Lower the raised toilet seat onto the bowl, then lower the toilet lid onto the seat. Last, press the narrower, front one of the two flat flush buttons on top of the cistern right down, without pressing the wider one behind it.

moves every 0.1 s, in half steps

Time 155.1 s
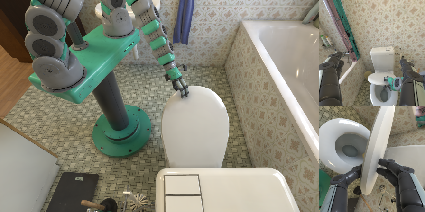C553 R526655386541577451536437431023t500480645i512522646m488518645e470547442 L529543437524514404405524480126t500575645i512426647m488426647e472487519

R502594564490490513500t500499499i500503500m500504500e531566524
R505596558490492510500e534572517
R504600550490496510500t500496499i500504500m500505500
R503604546490496510500t500495500m500505501
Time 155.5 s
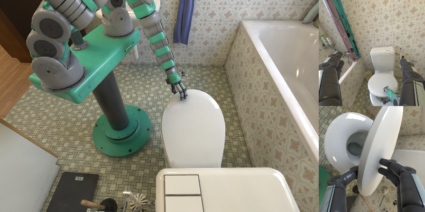C553 R527672396537576447543435437030t500476644i512525646m488522645e477562446 L529543437524514404405524479126t500575645i512426647m488426647e472487519

R504602540492496509500t500493500i500504500m500506501
R502598534492498509500t500494501
R500594528493498508500t500494500i500503500m500505500
R500590523493498508500t500496500i500503500m500505500e545584477
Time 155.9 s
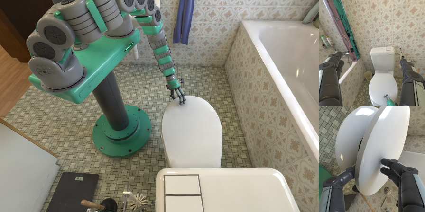C553 R527695405532574441548434443047t500465645i512529646m488528646e485580443 L529543437524514404405524479126t500575645i512426647m488426647e472487519

R504578515495498507500t500498500e541574481
R505564509497498505500t500501500
R502542509497498505500t500503500
R499526511498500507500t500505500
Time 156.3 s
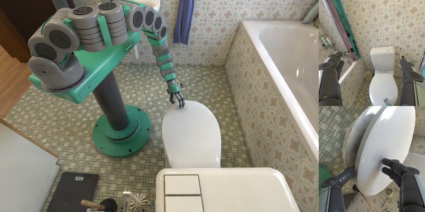C553 R526707407529573438552434446051t500462645i512531646m488531646e492594439 L529543437524514404405524479126t500575645i512426647m488426647e472487519

R496514514t500506500
R494510512t500506500
R493508511500498500500t500506499
R493508513t500506499
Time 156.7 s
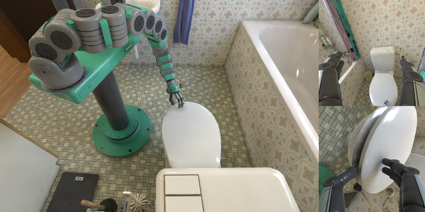C553 R526709410528573438553434446049t500465646i512531646m488531646e492597440 L529543437524514404405524480126t500575645i512426647m488426647e472487519

R489508519t500506499
R487508523
R491506517
Rt500501500
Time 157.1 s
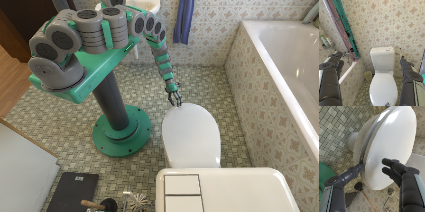C553 R523710413528573438553434446043t500470645i512531646m488531646e491599442 L529543437524514404405524480126t500575645i512426647m488426647e472487519

R500500503t500498500
hold
Rt500498500
hold
R498498501502502499500
R498492504505504496500
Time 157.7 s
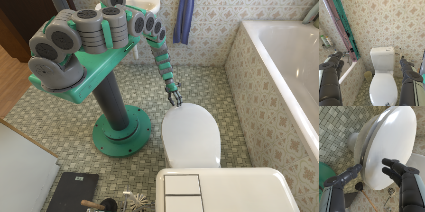C553 R523710414528574439552434445045t500468645i512531646m488531646e491599442 L529543437524514404405524480126t500575645i512426647m488426647e472487519

R495478504508506494500
R493454498513510490500
R493436485514512489500
R496426472514512489500
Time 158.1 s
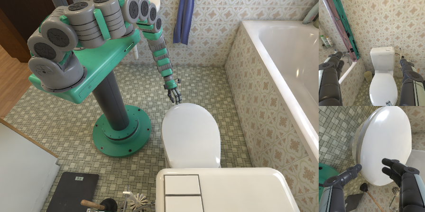C553 R522700413530577444544436436046t500468645i512531646m488531646e486588444 L529543437524514404405524480126t500575645i512426647m488426647e472487519

R496422462513510490500m500499500e466414524
R496416452511510491500t500504500i500496500m500496500e467414526
R493410442509510493500
R492408432509510493500t500504500i500496500m500495500
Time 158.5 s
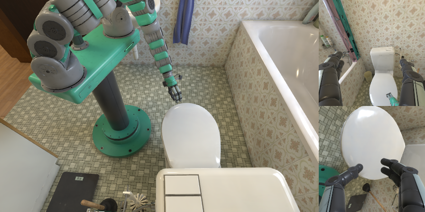C553 R521683402532580449536440428039t500471645i512528646m488528646e478571448 L529543437524514404405524480126t500575645i512426647m488426647e472487519

R491410428508510494500t500504500i500496500m500496500
R493414424508510494500t500504500i500496500m500496500
R494418421506508495500t500504500i500496500m500496500
R494418418506508495500t500504500i500496500m500496500
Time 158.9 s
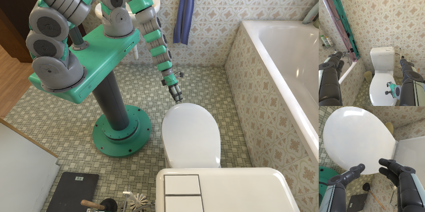C553 R520668389533581452529443423031t500475645i512524646m488524646e474556443 L529543437524514404405524480126t500575645i512426647m488426647e472487519

R493422417506506495500t500504500i500496500m500496500
R494422415506506495500t500504500i500496500m500496500
R495426413506506495500t500504500i500496500m500496500
R493428411506508495500t500504500i500496500m500496500
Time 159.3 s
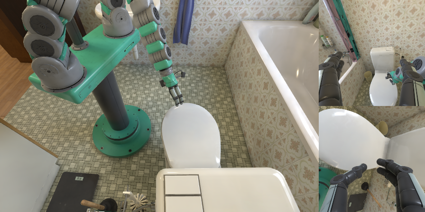C553 R518650369535583456524447419020t500481645i512518646m488519646e473543433 L529543437524514404405524480126t500575645i512426647m488426647e472487519

R495430413506506495500t500504500i500496500m500496500
R495430407505506493500t500504500i500496500m500496500
R495434407505506493500t500504500i500496500m500496500e503448429
R496434408505506493500t500504500i500496500m500496500e503446423
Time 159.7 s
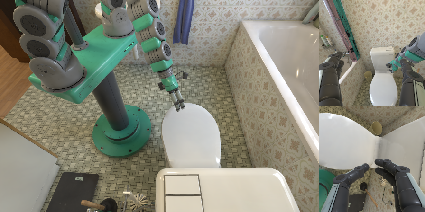C553 R517636351536584459518450415011t500486645i512514646m488514646e475530418 L529543437524514404405524480126t500575645i512426647m488426647e472487519

R493438404506506495500t500504500i500496500m500496500e504444415
R494440403506506495500t500504500i500496500m500496500e502442406
R493442401506506495500t500504500i500496500m500496500
R495442400507506492500t500504500i500496500m500496500
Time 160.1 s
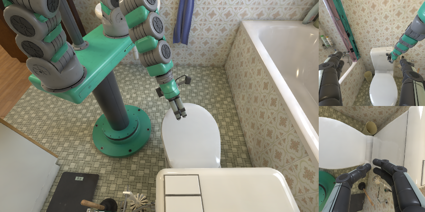C553 R516623331537584462513454412001t500491645i512509646m488509646e476517398 L529543437524514404405524480126t500575645i512426647m488426647e472487519

R493446398507506492500t500504500i500496500m500496500
R493450398507506492500t500504500i500496500m500495500e490446388
R496452398507506492500t500501500i500499500m500499500e484446380
R498454397508506491500t500508496i500494497m500493497e477446368
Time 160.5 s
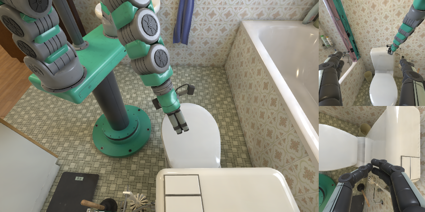C553 R515613310540585465507459409000t500494645i512506646m488506646e473504372 L529543437524514404405524480126t500575645i512426647m488426647e472487519

R497460396509508493500t500517491i500487494m500487494e468450357
R495468397509508493500t500523486i500482491m500482490e459458351
R499476402510508490500t500515492i500488495m500488494e451472355
R497486403510508490500t500508496i500493497m500493497e449488362
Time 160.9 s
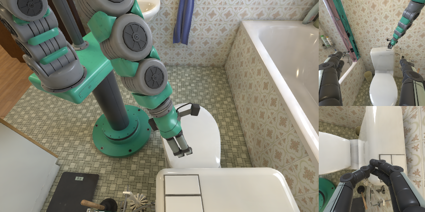C553 R515607289543585469500466406000t500499643i512503645m488503645e464494339 L529543437524514404405524479126t500575645i512426647m488426647e472487519

R497498400513510487500t500501500i500499500m500499500e469508390
R499510412514512486500t500497501i500501501m500501501e495522425
R500526439516512488500e499530437
R500538467513510490500e489532435
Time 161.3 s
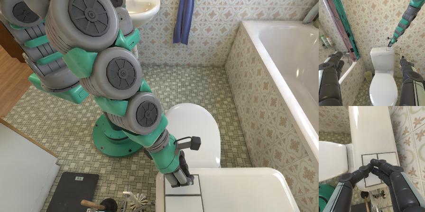C553 R514610273547584474490476403000t500496644i512504646m488504646e460497319 L529543437524514404405524479126t500575645i512426647m488426647e472487519

R501538489
R502532499t500501500
R503530500e526524507
R501528502e523522507
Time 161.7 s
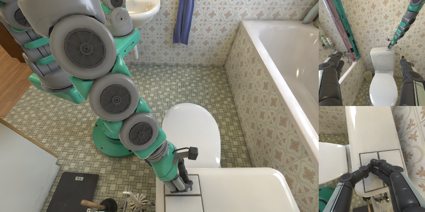C553 R514616272548584475488478403000t500496644i512504646m488504646e461503314 L529543437524514404405524480126t500575645i512426647m488426647e472487519

R501524502
R500518500m500499499
hold
hold
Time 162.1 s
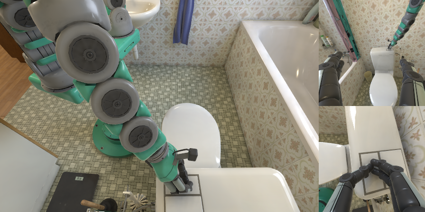C553 R514618272549583474488477403000t500496644i512505646m488505645e464505315 L529543437524514404405524480126t500575645i512426647m488426647e472487519

Ri500499499
hold
R497504502
R497490502
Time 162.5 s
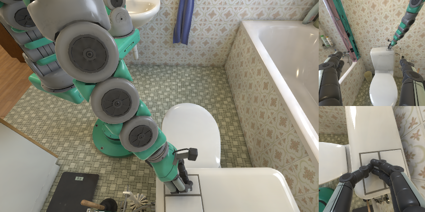C553 R514618273549584474488477403000t500496644i512504646m488505646e463504315 L529543437524514404405524480126t500575645i512426647m488426647e472487519

R494468505i500499500e467472493
R488442507m500498500e455454508
R480418513t500497502i500503502m500502502e461440541
R466404519t500476507i500526506m500525506e472434578
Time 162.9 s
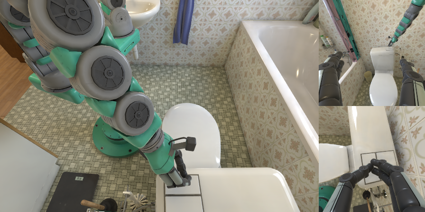C553 R511605274549583474488477403000t500494646i512507647m488506647e456496318 L529543437524514404405524480126t500575645i512426647m488426647e472487519

R457408523t500444506i500548506m500554505e483442598
R453420522t500439499i500553501m500561499e484454592
R461438521t500456494i500543495m500545494e486468572
R470454516t500476493i500527493e487478551
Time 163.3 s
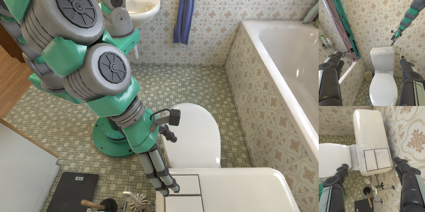C553 R503590279549583474488477403111t500434649i512559651m488565650e451485335 L529543437524514404405524480126t500575645i512426647m488426647e472487519

R482472509e494488531
R492486503e498496514
Ri500503499e501500504
Rt500501500
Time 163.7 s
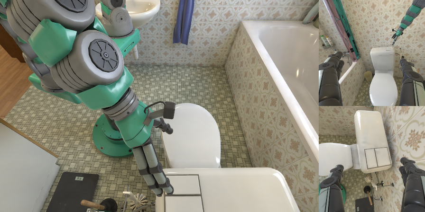C553 R501587280548584475488478403126t500424645i512574647m488573647e450484339 L529543437524514404405524480126t500575645i512426647m488426647e472487519

Rt500501500
R499500498
hold
hold
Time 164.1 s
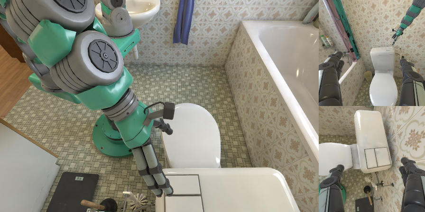C553 R501587280548584475488478403126t500425645i512574646m488573647e450484339 L529543437524514404405524480126t500575645i512426647m488426647e472487519

hold
hold
hold
hold
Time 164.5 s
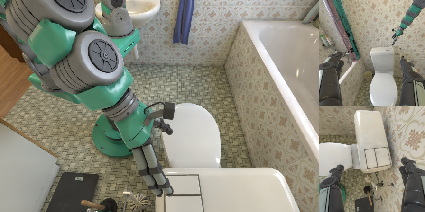C553 R501587280548584475488478403126t500425645i512574646m488573647e450484339 L529543437524514404405524480126t500575645i512426647m488426647e472487519

hold
hold
hold
hold
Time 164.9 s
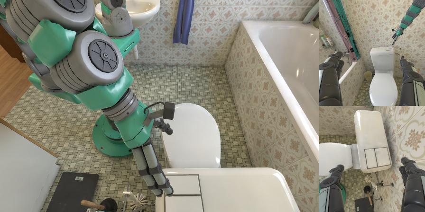C553 R501587280548584475488478403126t500425645i512574646m488573647e450484339 L529543437524514404405524480126t500575645i512426647m488426647e472487519

done
